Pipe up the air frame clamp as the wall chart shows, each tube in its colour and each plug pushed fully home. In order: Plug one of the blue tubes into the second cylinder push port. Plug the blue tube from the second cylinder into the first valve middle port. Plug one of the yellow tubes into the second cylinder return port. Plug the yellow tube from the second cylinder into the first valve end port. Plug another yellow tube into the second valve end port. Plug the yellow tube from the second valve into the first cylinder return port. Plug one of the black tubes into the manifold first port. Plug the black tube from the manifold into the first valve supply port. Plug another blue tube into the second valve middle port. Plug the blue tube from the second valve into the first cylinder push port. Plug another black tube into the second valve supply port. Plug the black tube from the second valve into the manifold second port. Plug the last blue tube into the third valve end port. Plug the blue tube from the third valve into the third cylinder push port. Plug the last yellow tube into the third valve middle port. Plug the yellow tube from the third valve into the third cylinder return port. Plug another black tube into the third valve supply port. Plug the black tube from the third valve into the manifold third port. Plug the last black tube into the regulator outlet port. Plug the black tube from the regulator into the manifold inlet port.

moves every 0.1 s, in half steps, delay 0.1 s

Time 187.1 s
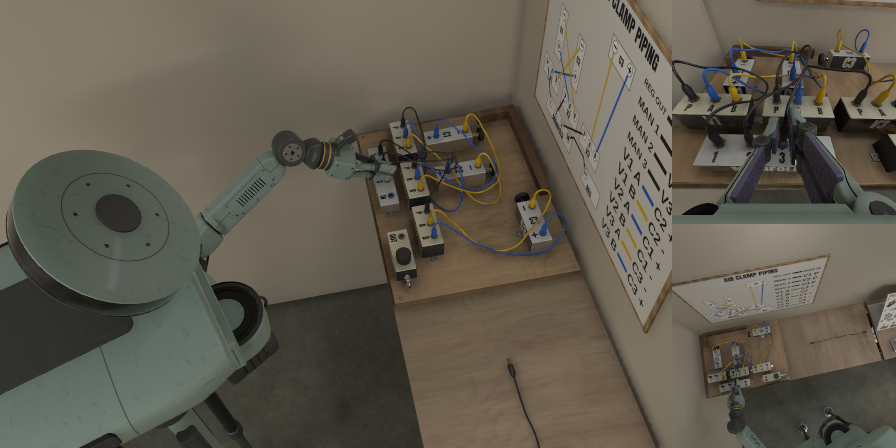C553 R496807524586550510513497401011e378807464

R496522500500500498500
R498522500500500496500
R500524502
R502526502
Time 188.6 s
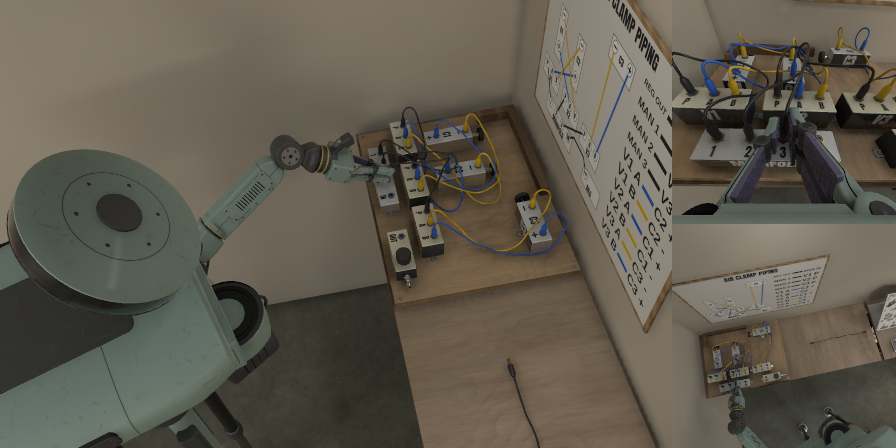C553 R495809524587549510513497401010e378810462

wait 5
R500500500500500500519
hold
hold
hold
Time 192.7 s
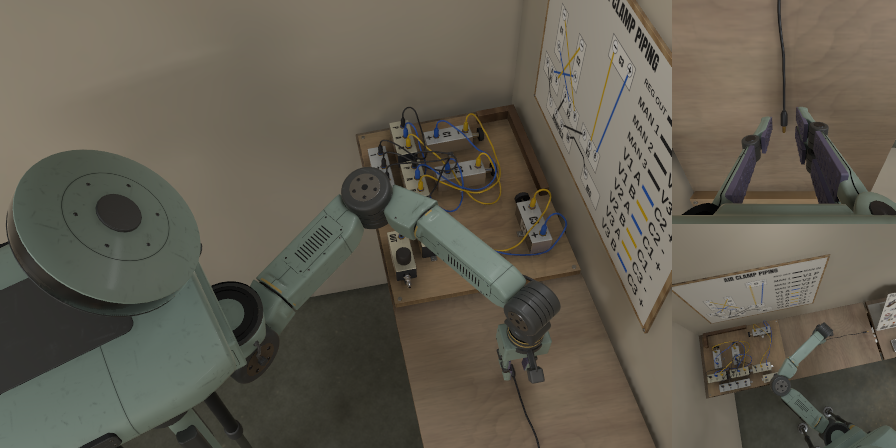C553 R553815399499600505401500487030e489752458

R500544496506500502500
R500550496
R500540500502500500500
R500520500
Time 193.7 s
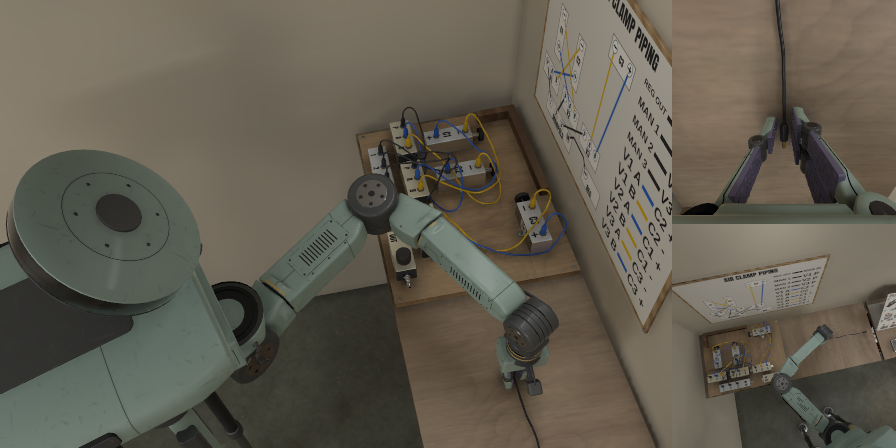C553 R553825398499600509401500487016e491756457

hold
hold
hold
R498484502
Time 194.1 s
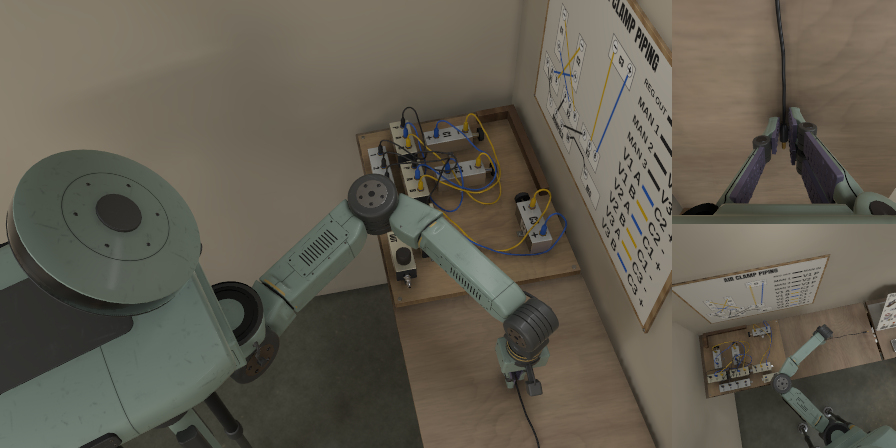C553 R553825398499600509401500487011e491756457

R496456506498498500500
R488424521492490499500
R477400546482476497500
R463392571469464494500
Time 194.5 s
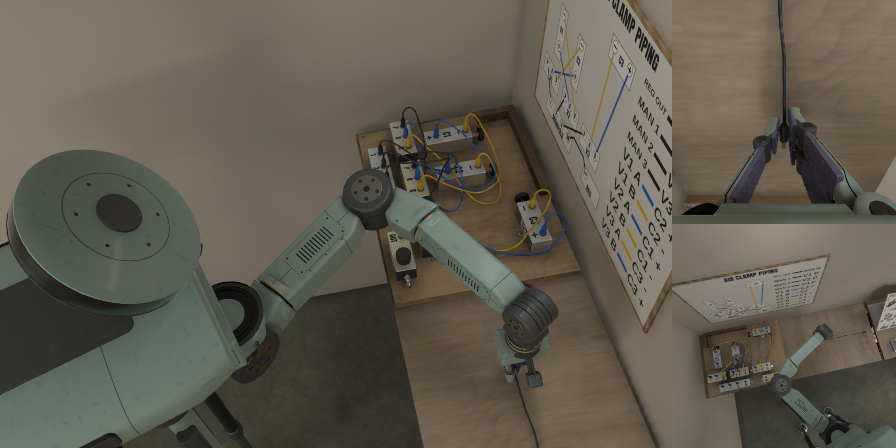C553 R552816400500600506401501484011e488752459

R453396590461454491500
R443412602459446485500
R436432613456440479500
R431456619456438473500
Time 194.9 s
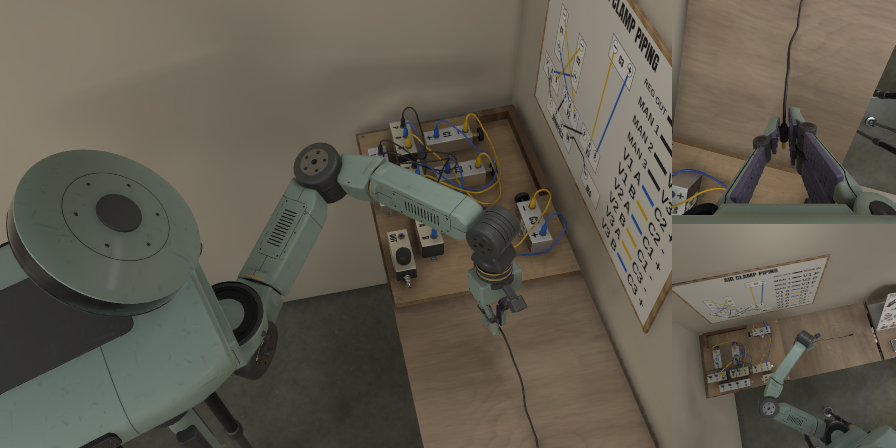C553 R543795417509598483411500454011e463750476

R425474626457434467500
R423486626463436463500e283604520
R423492624469438460500
R423496624475440460500
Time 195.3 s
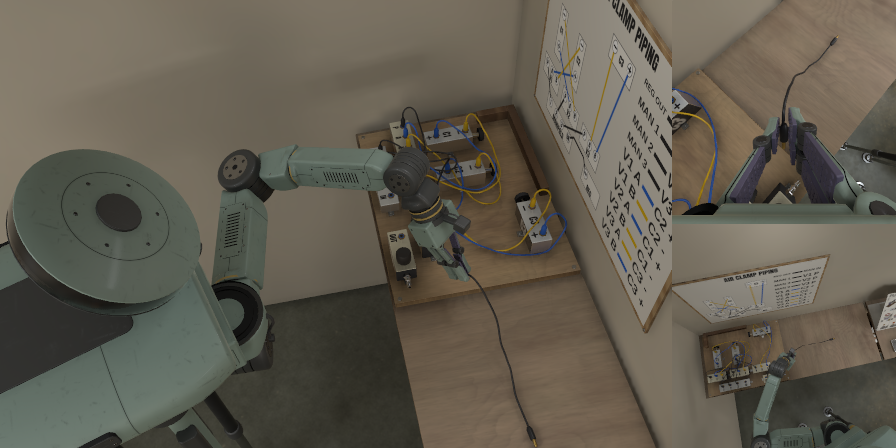C553 R528789442543584467440499420011e420765486

R419500624479444461500
R423508618485450465500
R435526601492462473500
R452542578497474482500
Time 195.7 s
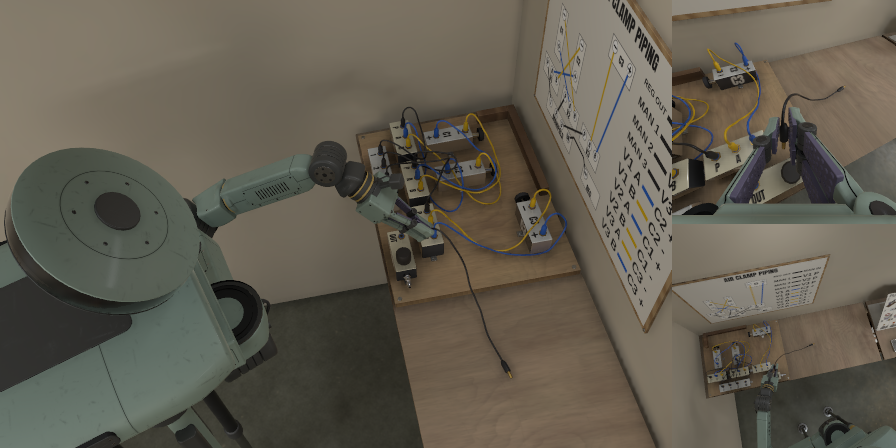C553 R510789470577561482479497402011e380793471

R470548550499486492500
R486538523500496498500
R495520508
hold
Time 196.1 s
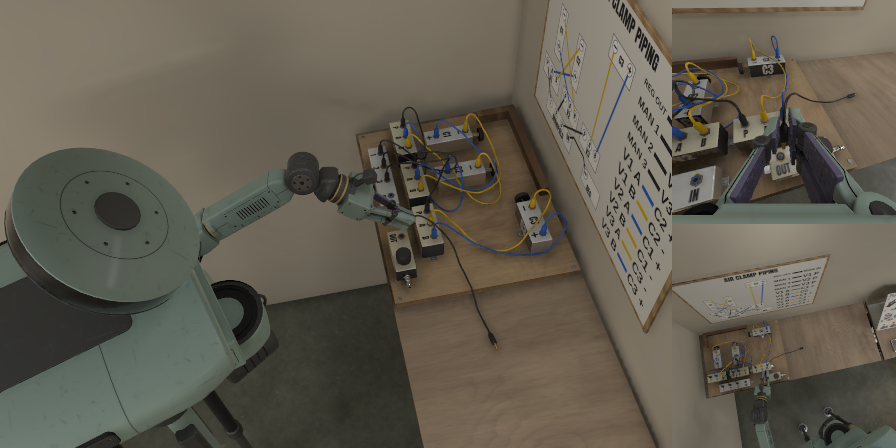C553 R505797479582555488488497401011e375802464

hold
hold
R500514500
R498528502
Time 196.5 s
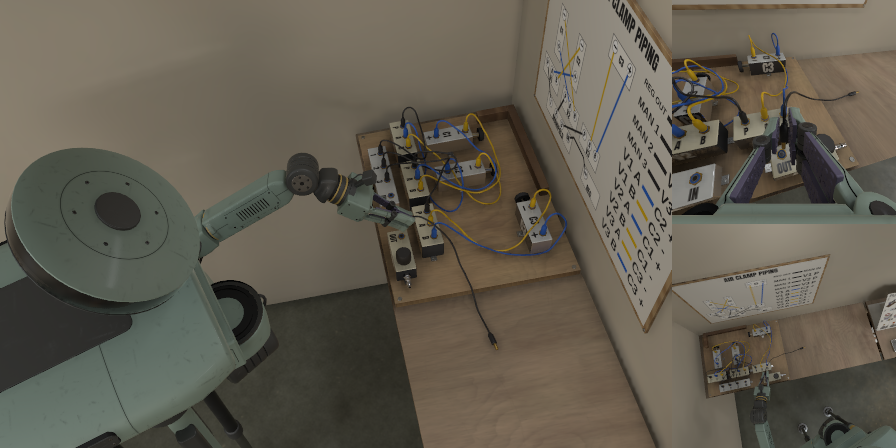C553 R504797479582556488488497401011e375801464

R498532502
R500528500
R500522500
R500518500
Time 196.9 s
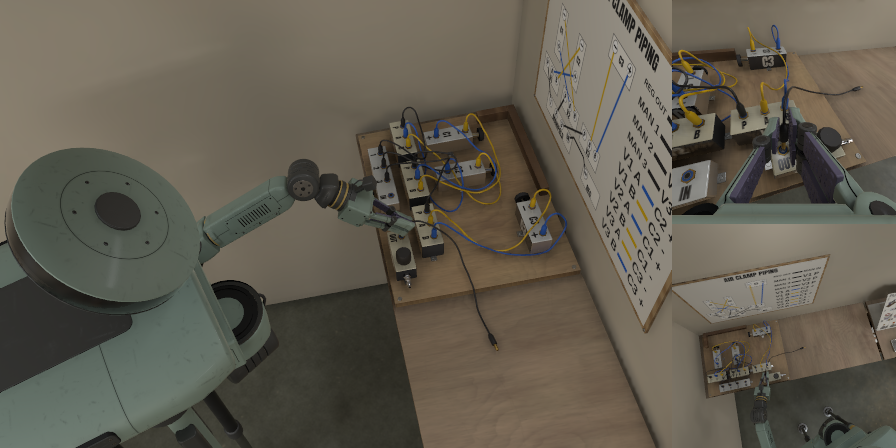C553 R504803480582555488487497401011e375805462

R494508500
R488504501
R482504501
R480506501
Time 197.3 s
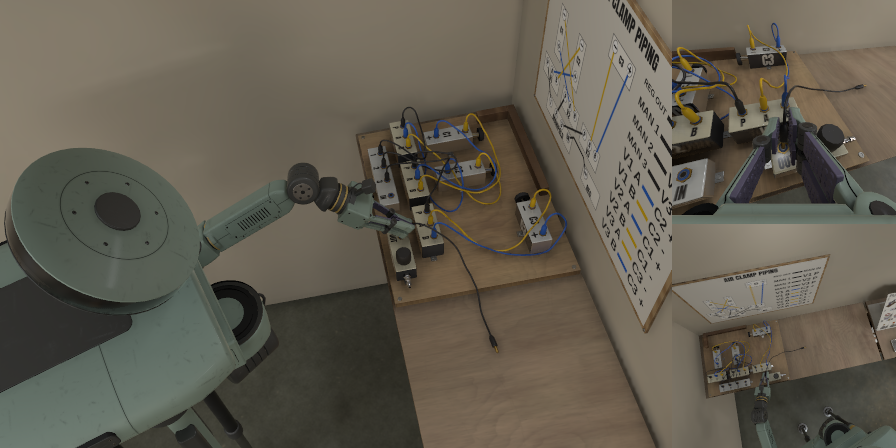C553 R504804480583554488488497401011e374807461

R486514501
R494522500
R498522500500500500500
R500524500500500498500
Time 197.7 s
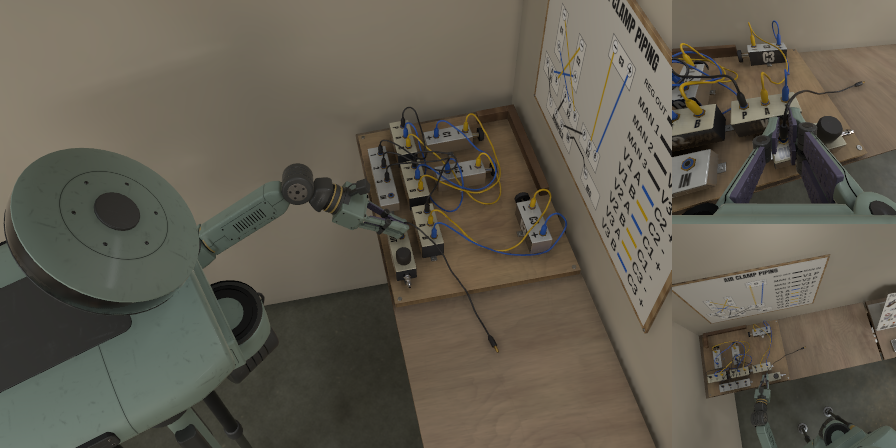C553 R501805480583554488488497401011e372808459

R502524500498500498500
R502522500
R502518500
hold
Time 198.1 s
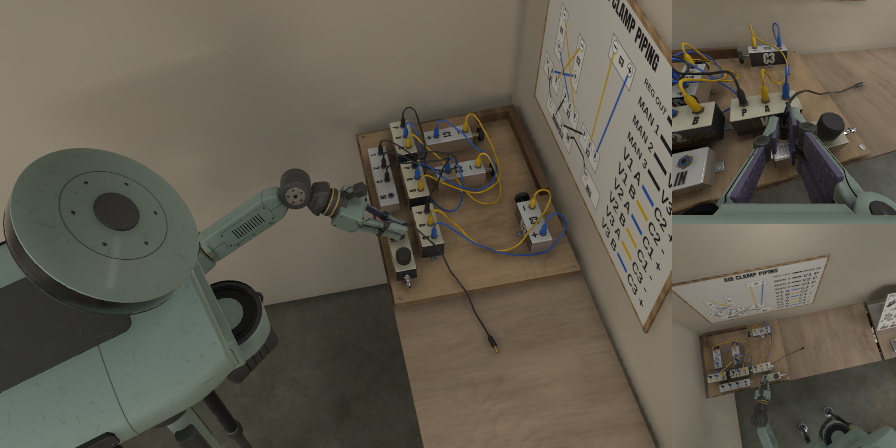C553 R500807480585551488488497401011e372812456

hold
R502506498
R502496498
hold
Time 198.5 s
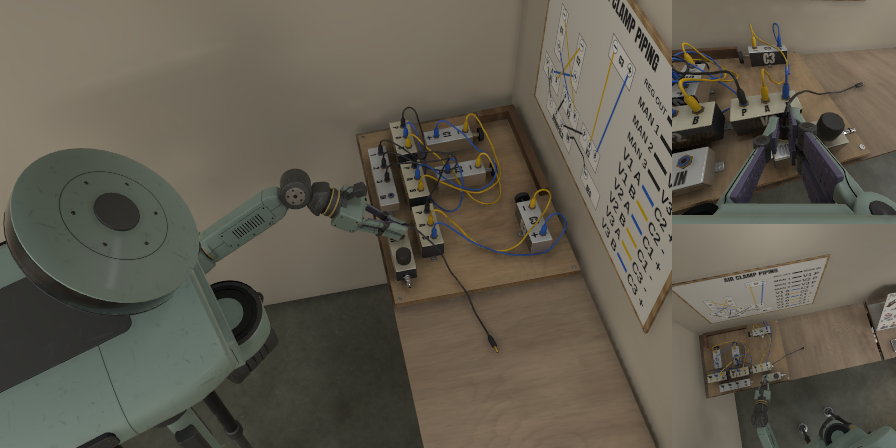C553 R500807480585552488488497401011e372811456

R502494498
hold
hold
R500500500500500500500
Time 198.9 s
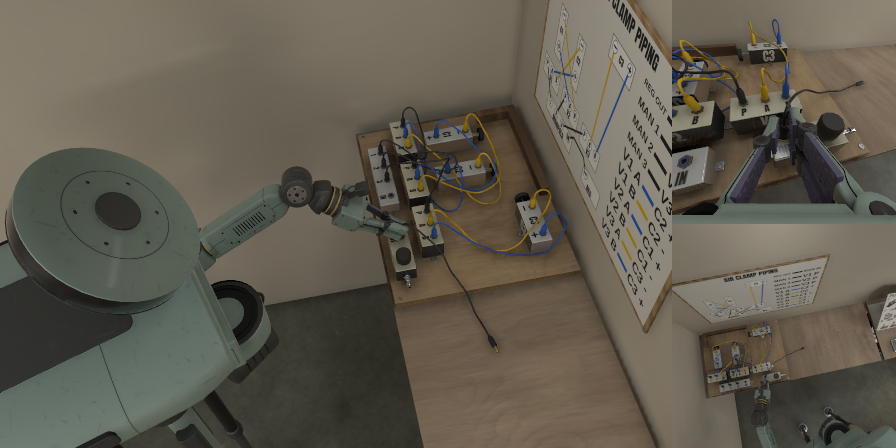C553 R501807480584553488488497401011e372810458

hold
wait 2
R500500500500500500519
hold
hold
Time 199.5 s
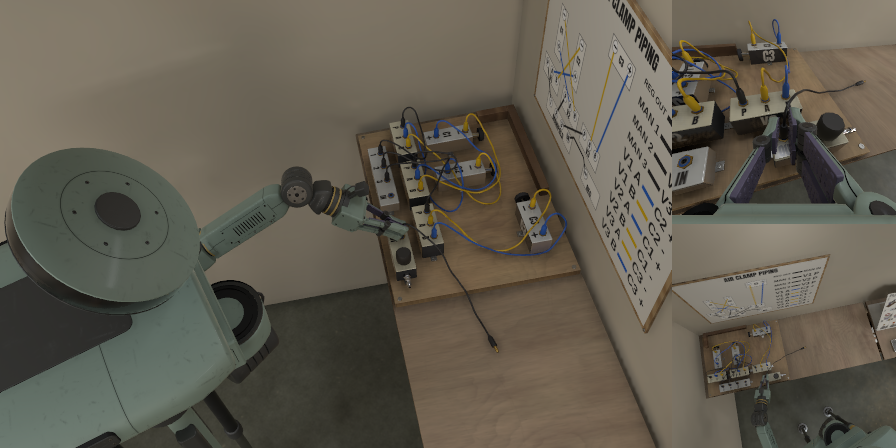C553 R501807480584553488488497401012e372809457

hold
hold
hold
R492494501
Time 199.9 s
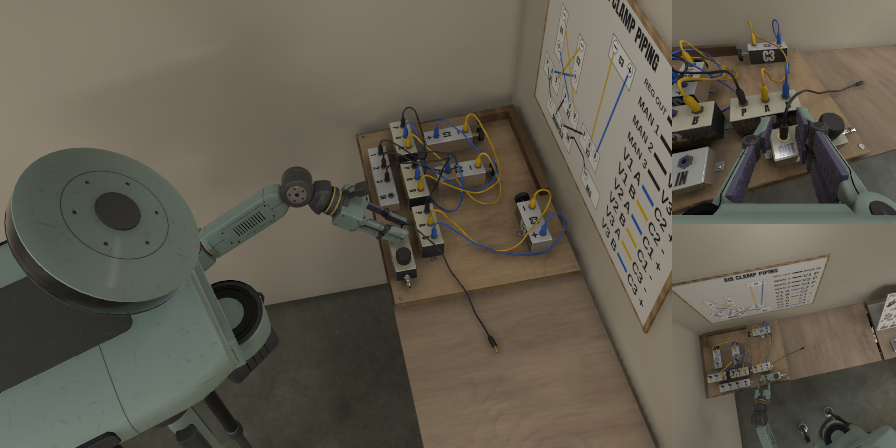C553 R501807480584553488488497401030e372809458

R472478502500500498500
R466454497500494502500
R484424475501480510500
R515416453499464520500
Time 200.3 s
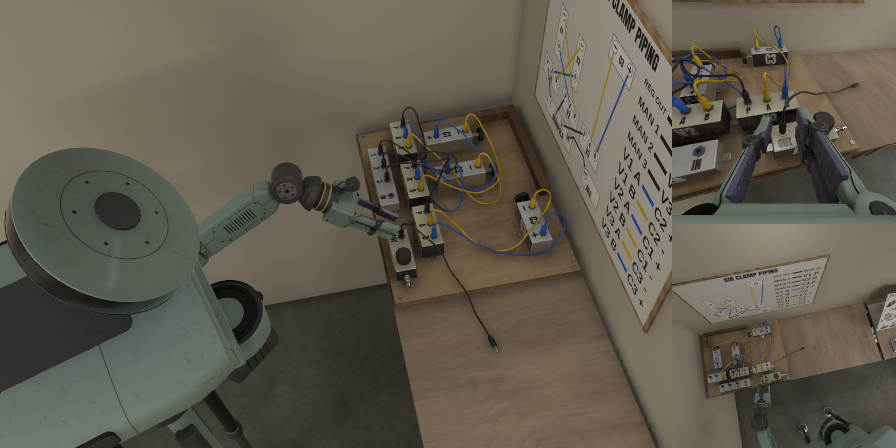C553 R496800480584554491491497400030e369808456

R540440439500454524500
R555466434498450526500e562340582
R561486429494444529500e622364597
R561494431490438529500e673368591
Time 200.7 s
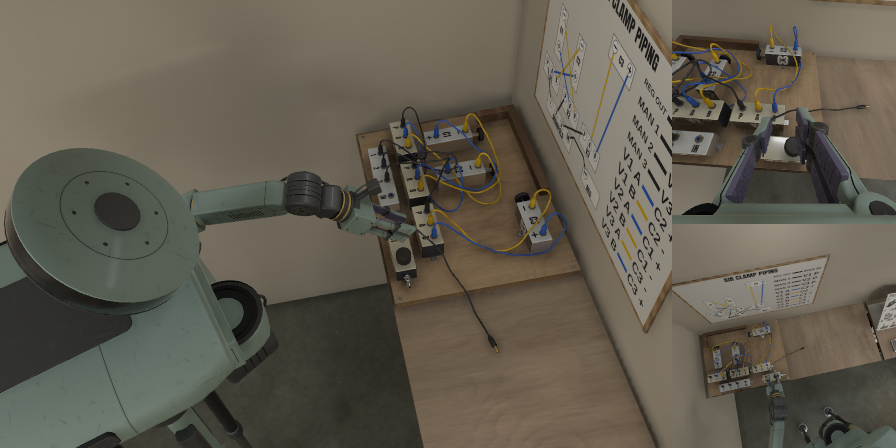C553 R504789467571569516524498403030e373778469

R563498433486432529500e704360571
R563502433482428529500e719360538
R559500435478430526500e705388503
R558502438476430524500
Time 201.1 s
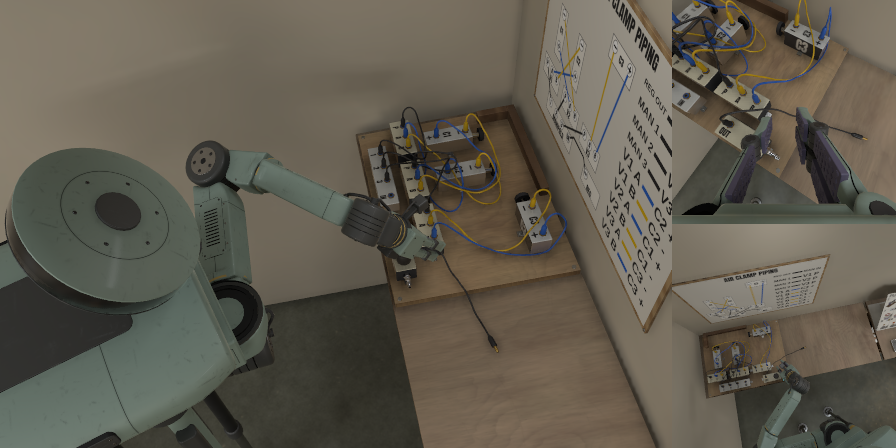C553 R517789453542584535567498426030e412750483

R556504440472430522500
R558510438469428518500
R556518438467430512500
R554526438467430509500
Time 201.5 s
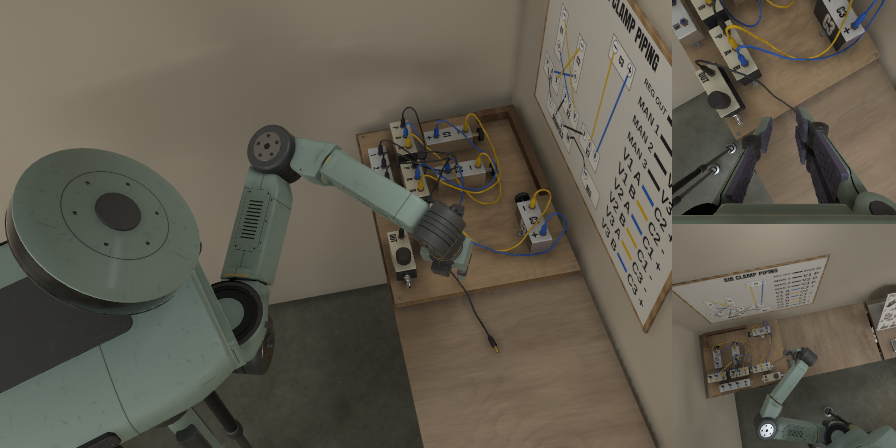C553 R529790441511595530595499468030e447738478

R552540438464430505500
R552556438464430501500
R548572442466436497500
R537580453471446492500e518542505
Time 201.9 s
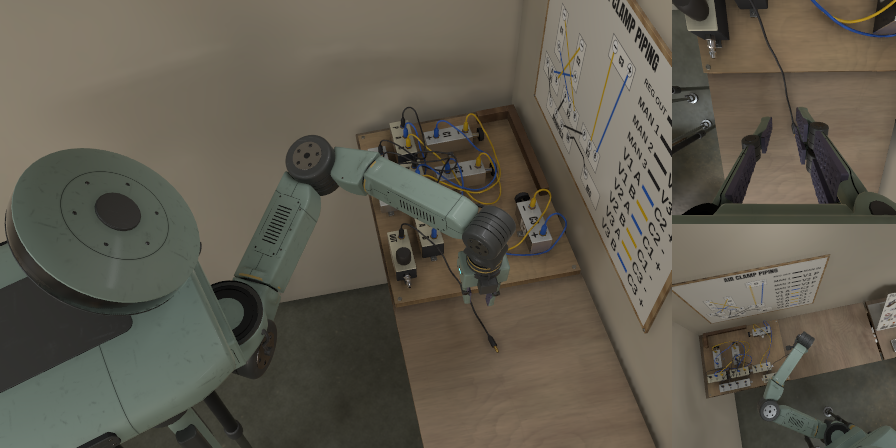C553 R539800428498600508599501517030e464743473

R525578464481460491500e509538507
R516562479490480495500
R509540489496494496500
hold
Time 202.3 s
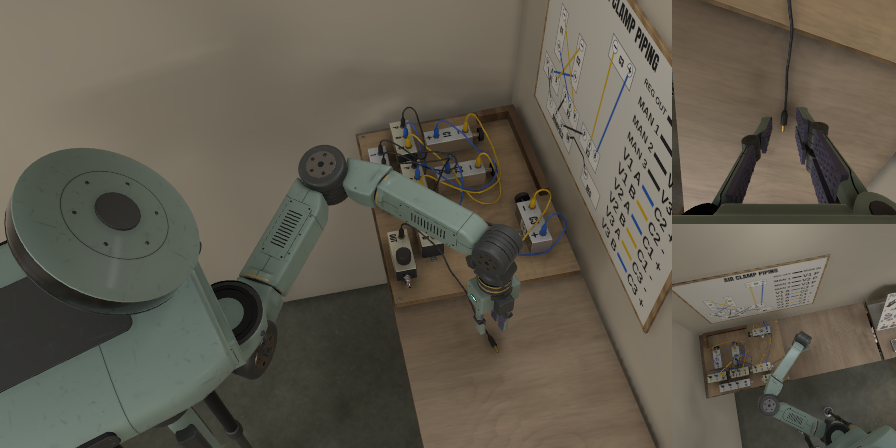C553 R544814421501600495592501540030e468751474

R500502500500500498500
hold
R500500500500500500489
R498514500500508500500
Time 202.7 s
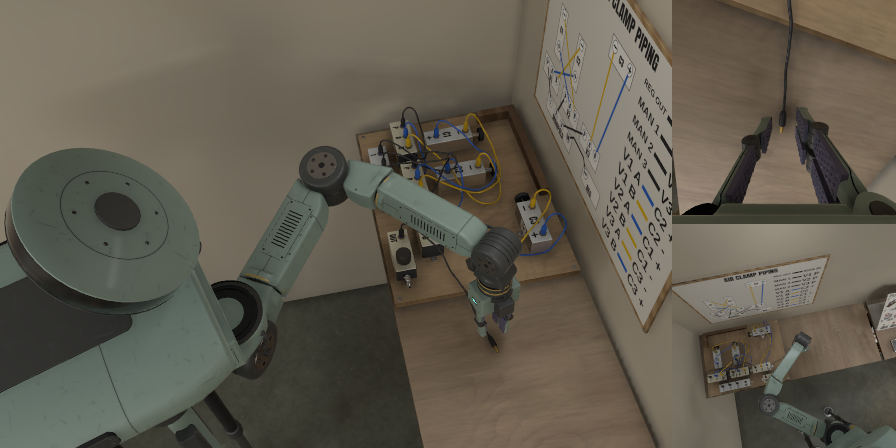C553 R545815421502600496592500540029e469752474

R498536502500518500500
R498550502498518500500
R500546502500512498500
R500530500
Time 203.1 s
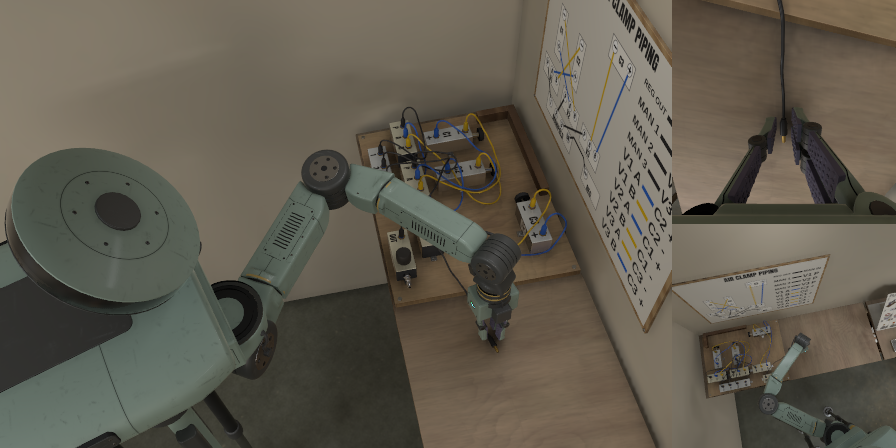C553 R544822421501600495595501531019e469755475

R500512500
hold
hold
R500500500500500500481
hold
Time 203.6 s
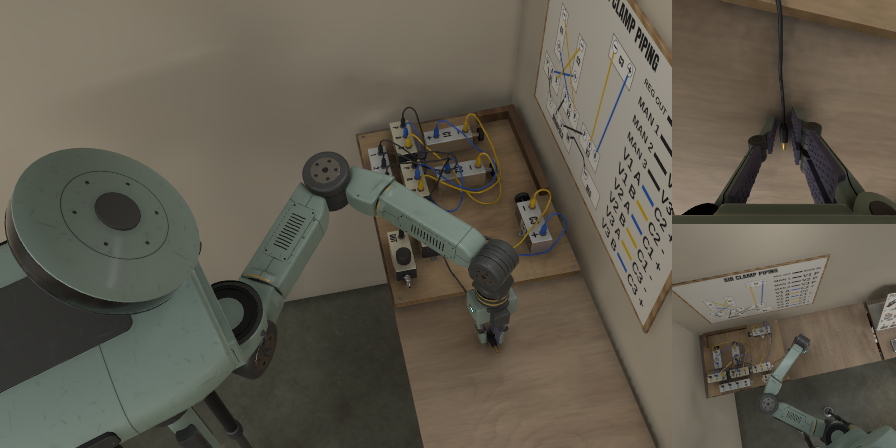C553 R544825421502600495595499530019e469757475

hold
hold
hold
hold
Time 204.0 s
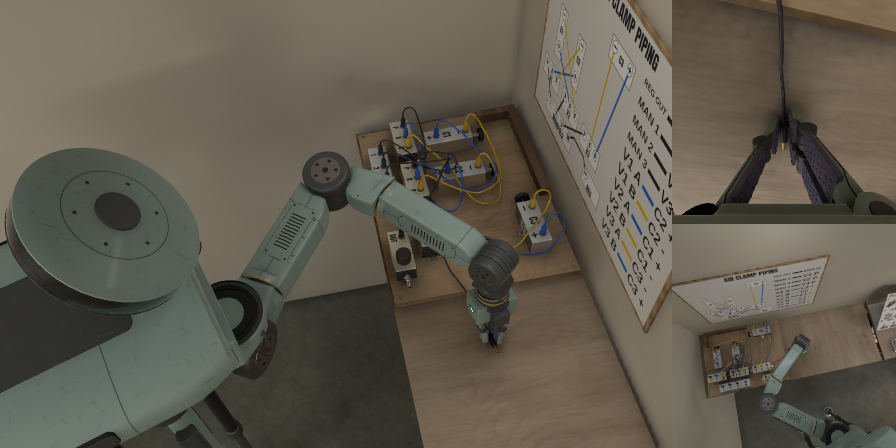C553 R544825421502600495595499530011e469757475

R500494500
R498470504
R495440510502504502500
R488410527510518503500
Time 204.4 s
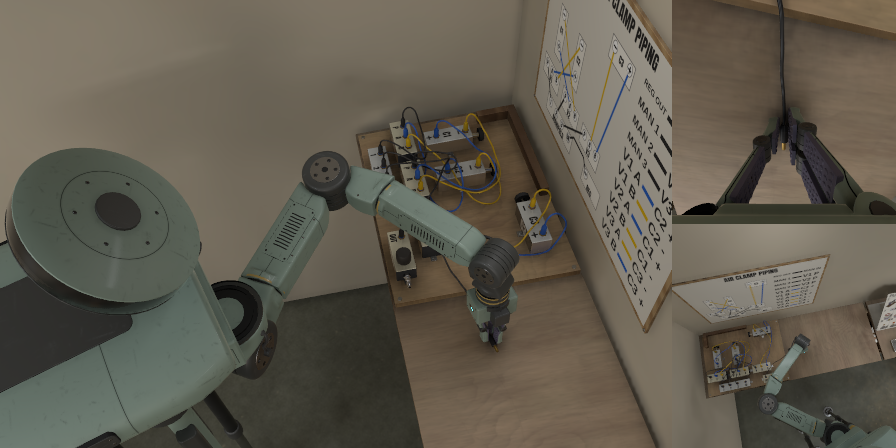C553 R544823422502600495595499530011e468756475

R481392546518532505500
R474386560524542504500
R469392570530552502500e460438497
R460406585536560499500e436448507
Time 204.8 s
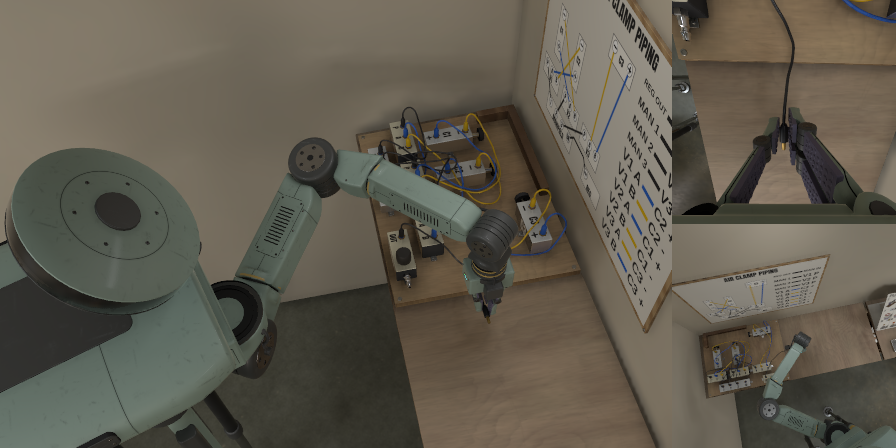C553 R541802430500600506599499511011e464743474

R455424598540564495500
R450448606539564489500
R446466612539568485500
R442482613537568481500
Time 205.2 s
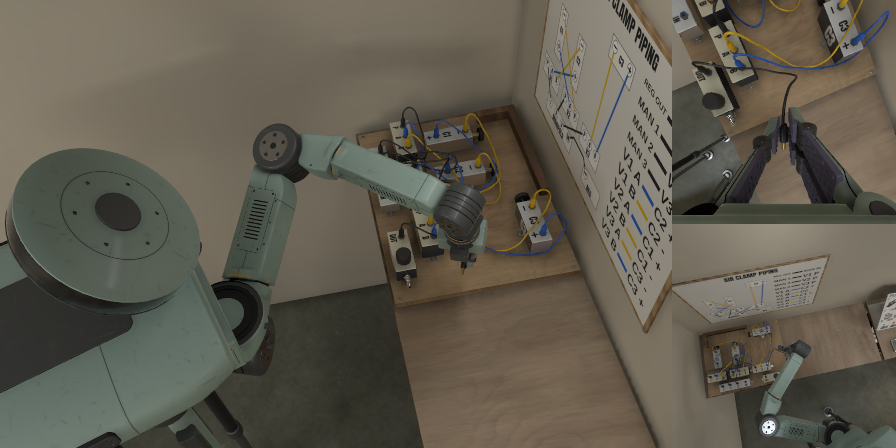C553 R531785452516593532592497461011e439735478

R442488615532568478500
R440490615528566472500
R440490615526566468500
R440492615522564466500
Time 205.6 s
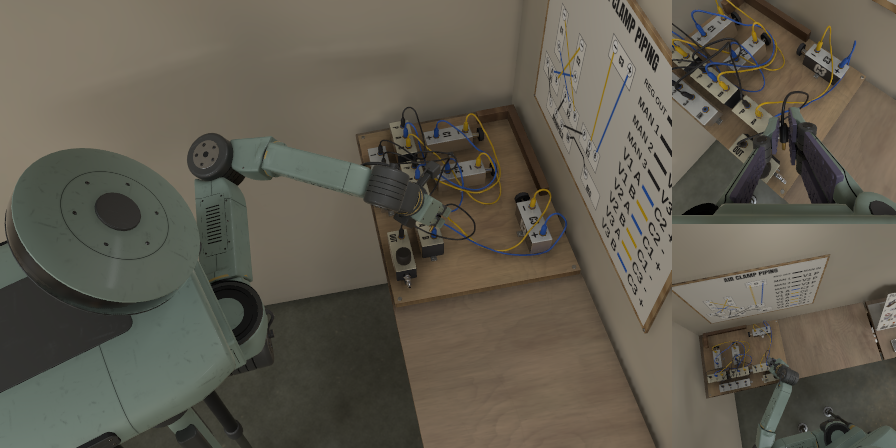C553 R519782475548580536563497422011e400753481

R440494615518560469500
R442510615514554469500
R442534615510550469500
R453562594506542473500
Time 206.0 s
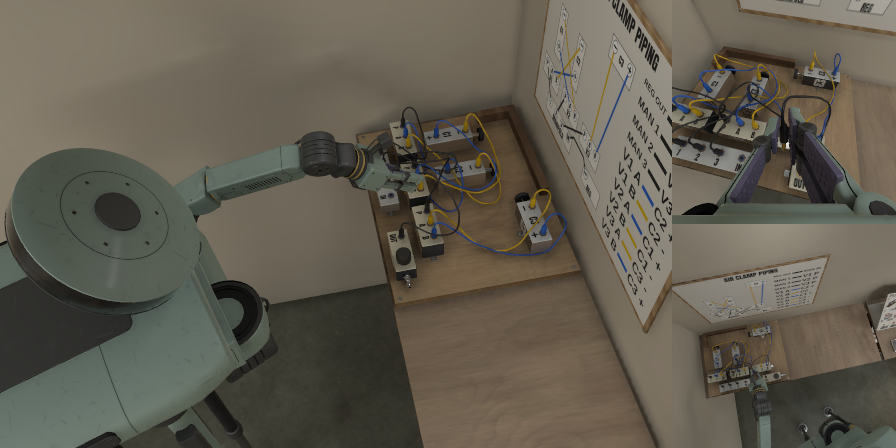C553 R508782496574564521530497405011e380776474

R469580563505532480500
R486576533503518490500
R493562519502508496500
R496534506
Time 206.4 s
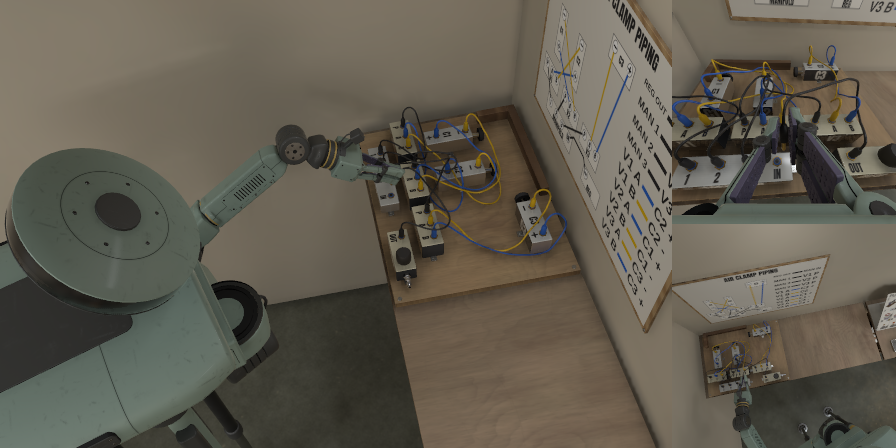C553 R500796511586551503506496400011e377801466

hold
hold
hold
hold
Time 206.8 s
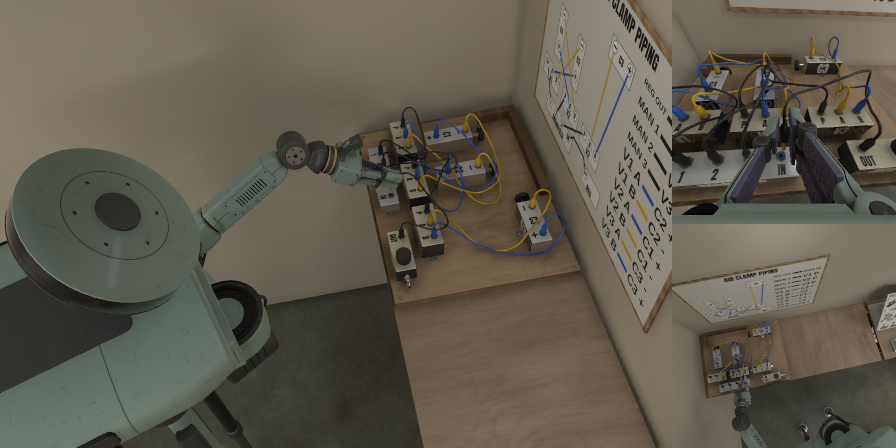C553 R500800512586551503505497400011e377804465

hold
hold
hold
hold
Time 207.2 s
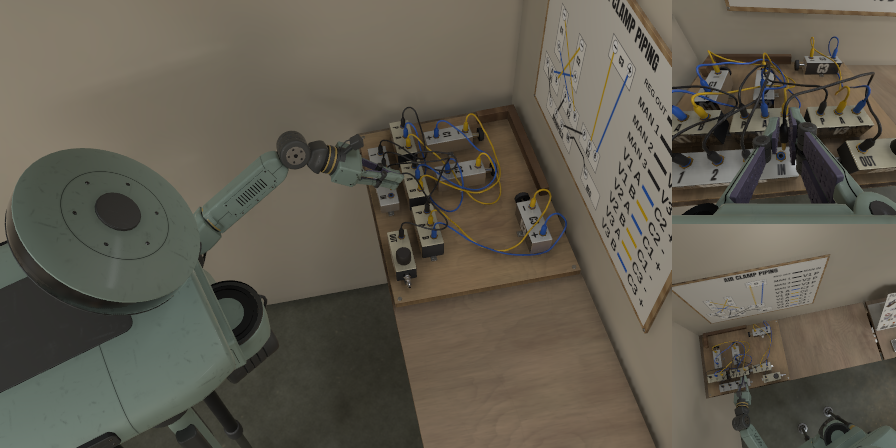C553 R500800512586551503505497400011e377804465

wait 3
R500514502
R498528504
R498534504
R500528502
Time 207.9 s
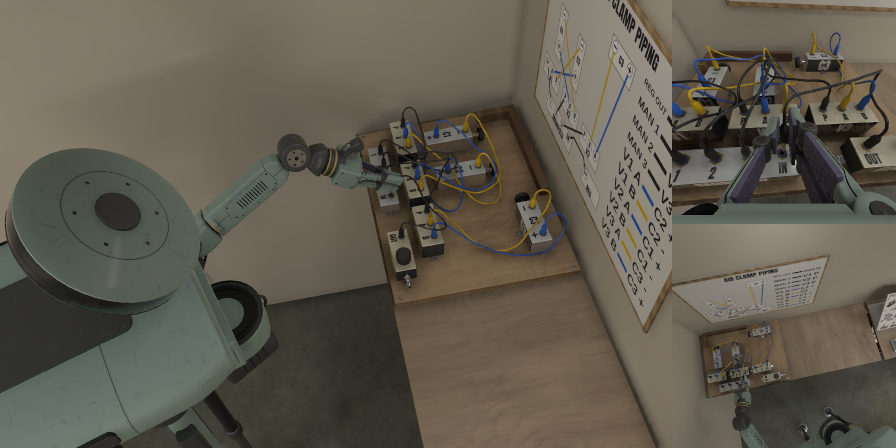C553 R500804512586551503505497400011e377805464

R500522500
R498518500
R494510498
R490508499
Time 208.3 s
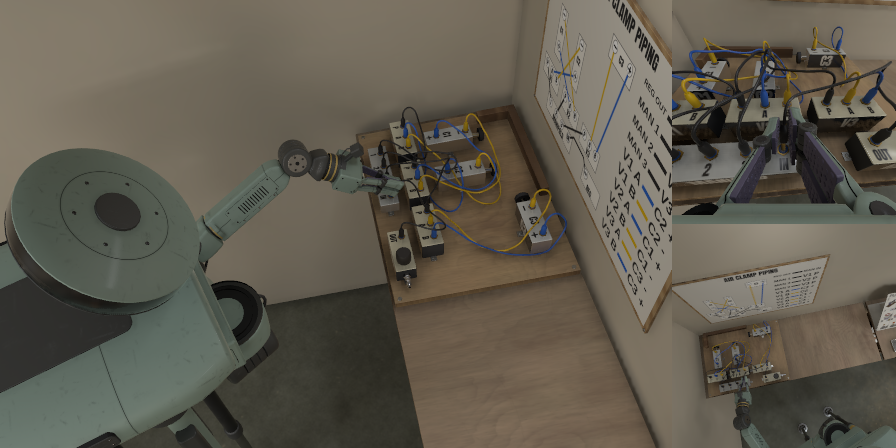C553 R500807512586550503505497400011e377808463

R484508497
R480508497
R484516499
R494524500
